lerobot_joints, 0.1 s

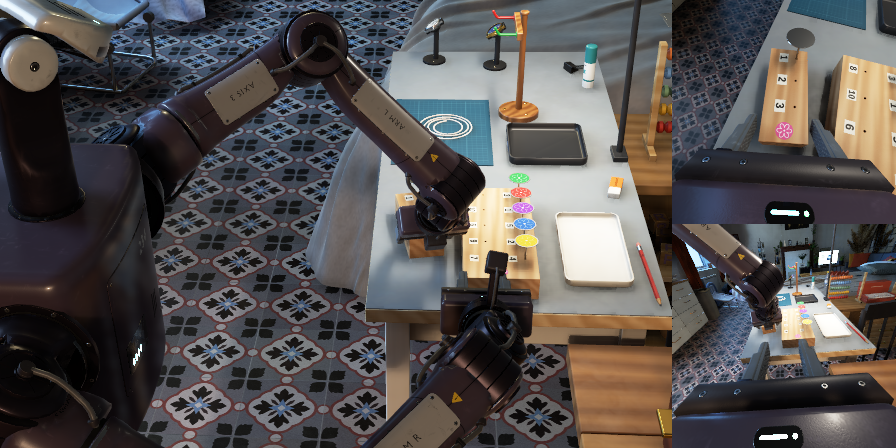R joints 62 11 -62 76 -41 16 -129, 533 226 190, 0 98 -22, 100 0 0, 40. L joints -63 139 17 84 -71 -4 47, 451 578 33, -14 68 -72, 98 20 0, 74. Torso joints 652. Camera 468 -921 1014, -9 84 -54, 100 9 -4
{"right_j1.pos": 61.6, "right_j2.pos": 11.2, "right_j3.pos": -62.2, "right_j4.pos": 76.3, "right_j5.pos": -40.5, "right_j6.pos": 15.8, "right_j7.pos": -129.1, "right_grip.pos": 36, "left_j1.pos": -62.7, "left_j2.pos": 139.3, "left_j3.pos": 16.8, "left_j4.pos": 84.0, "left_j5.pos": -70.8, "left_j6.pos": -4.1, "left_j7.pos": 47.3, "left_grip.pos": 67, "t1.pos": 651.6}

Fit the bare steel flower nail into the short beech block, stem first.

{"right_j1.pos": 61.5, "right_j2.pos": 11.3, "right_j3.pos": -62.2, "right_j4.pos": 76.4, "right_j5.pos": -40.5, "right_j6.pos": 15.8, "right_j7.pos": -129.1, "right_grip.pos": 36, "left_j1.pos": -60.1, "left_j2.pos": 140.3, "left_j3.pos": 17.7, "left_j4.pos": 86.3, "left_j5.pos": -73.6, "left_j6.pos": -3.0, "left_j7.pos": 48.3, "left_grip.pos": 67, "t1.pos": 651.6}
